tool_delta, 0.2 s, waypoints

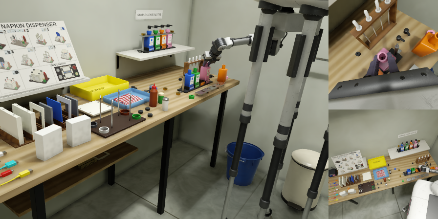R 325 444 1977, -21 74 64, 95 0 32, 24. Base. Camera 581, 3 38 93, 100 -8 0

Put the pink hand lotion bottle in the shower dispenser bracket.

R495500506500500500496 B500500500
